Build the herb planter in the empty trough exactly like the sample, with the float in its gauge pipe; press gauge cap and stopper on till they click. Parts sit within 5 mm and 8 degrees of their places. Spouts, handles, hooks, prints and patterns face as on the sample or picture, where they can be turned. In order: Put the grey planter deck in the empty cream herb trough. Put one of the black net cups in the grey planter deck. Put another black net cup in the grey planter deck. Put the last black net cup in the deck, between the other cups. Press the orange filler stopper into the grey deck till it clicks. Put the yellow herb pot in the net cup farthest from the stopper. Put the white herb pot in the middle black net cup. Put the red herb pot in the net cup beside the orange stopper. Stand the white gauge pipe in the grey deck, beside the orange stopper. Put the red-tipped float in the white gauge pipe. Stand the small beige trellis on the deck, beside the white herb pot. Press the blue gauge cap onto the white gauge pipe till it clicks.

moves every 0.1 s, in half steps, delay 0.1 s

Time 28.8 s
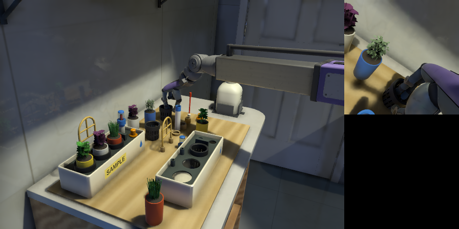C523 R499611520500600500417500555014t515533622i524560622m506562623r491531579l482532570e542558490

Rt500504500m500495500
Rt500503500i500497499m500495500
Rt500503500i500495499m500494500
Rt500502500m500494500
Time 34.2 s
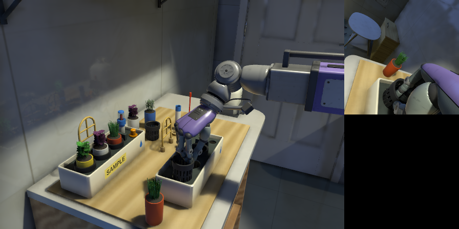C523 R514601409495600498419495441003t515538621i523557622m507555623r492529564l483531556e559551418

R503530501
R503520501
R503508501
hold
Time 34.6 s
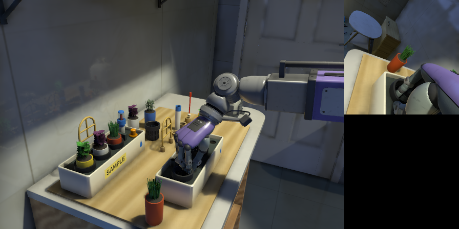C523 R514606409495600498419495441003t515538621i523557622m507555623r492529564l483531556e559555419

hold
Rt500505498i500497499m499497498r500500499
R502498499t501500500i500499500m500499500r499500500l499500500
Rt500499500i500501500m500501500r499500500l499500500
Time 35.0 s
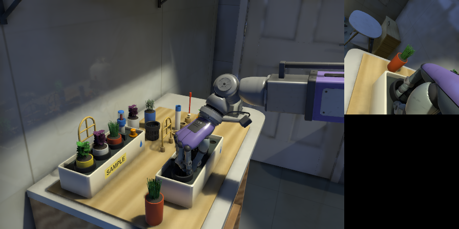C523 R514607409495600498419495441004t514538621i523557622m506556623r492529564l483531556e559555419

R501498502t500499500r500500499l501500500
Rt500499500i500501500m500501500r501500500l501500500
Rt500499500i500501500
R503496501t500496500i500504500m500504499
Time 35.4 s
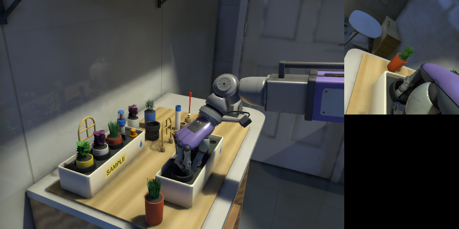C523 R513607409495600498419495441007t515536621i523559622m507558623r492529565l483531556e559555419

R503492501t500495500
R503476501i500504500m500504500r499500503l500500502
R502458503i500504501m500504501r499501507l500500508
R496434516500504500500m500503500r500501505l500500510
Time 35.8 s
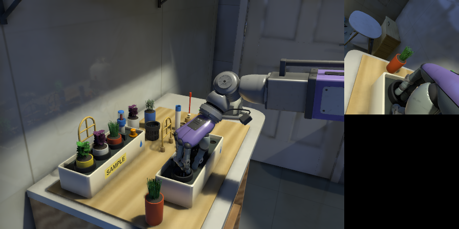C523 R513603409495600498419495441016t515532621i523564622m507562623r492529568l483531558e559552419

R489424537500510500500t500499501l500499508
R479432566502520499500r500501503l500501506
R474450588501526497500i500499500r499501503l500501506
R468470601501530497500r499501503l500502504
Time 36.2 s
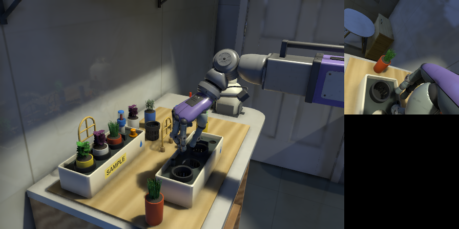C523 R510590421496600499413496451019t514531622i523565623m507564623r492531574l482531567e556541426

R468484606501530497500r500501503
R466494607502532499500t501500500l500501502
R466496607502532499500r500500502
R466498607502530499500
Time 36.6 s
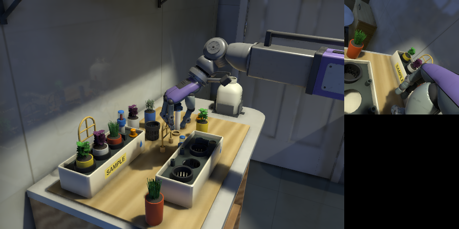C523 R503588439497600500405497468019t515531622i523565623m507564623r492532577l482532570e552539437

R466498607502530499500
R466498607500530500500
R466500607499532498500
R466502607501530497500
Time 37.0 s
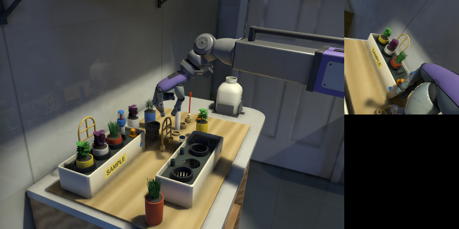C523 R495588463499600499400499491019t515531622i523565623m507564623r491531578l481532570e544538455

R468508601502528499500
R473530586502520499500
R481552565500512500500
R491560536503506501500
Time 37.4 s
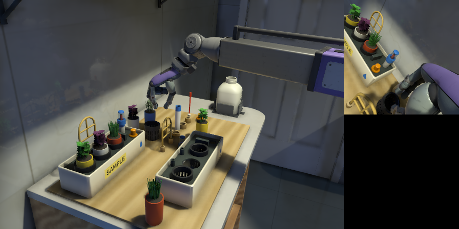C523 R490592480500600499400500505019t515531622i523565623m507564623r491531578l481532570e538540465

R498550513
R502528499
hold
hold
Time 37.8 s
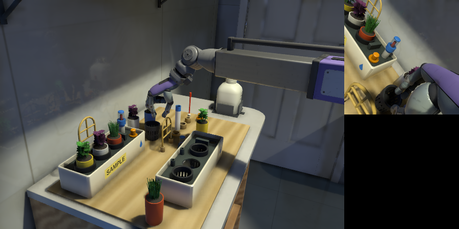C523 R489601482500600500400500507019t515531622i523565623m507564623r491531578l481532570e537549469

hold
hold
R503518501t500499500m500501500
R503538498498500501500
R503544498
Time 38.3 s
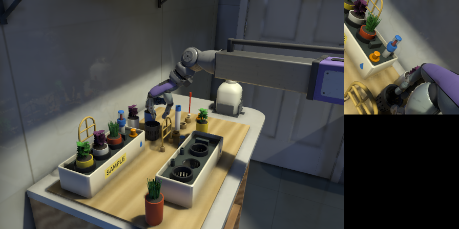C523 R489603482500600501400500507019t515530622i523565623m507565623r491531578l481532570e537550468

R503536498
R503524501500500500500
R503516501
R502506499
